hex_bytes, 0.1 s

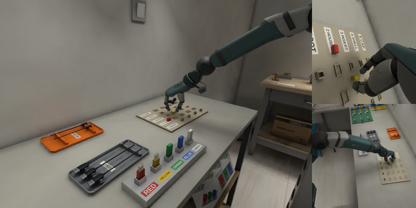R 92 294 744, 3 98 21, -99 0 15, 11, tips 15 28 124, 15 66 126, 6 44 74. Base. Camera 328, 2 35 94, 100 -5 0

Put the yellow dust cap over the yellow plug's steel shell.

80880081E800800800E12800800800800800800800800800800800800
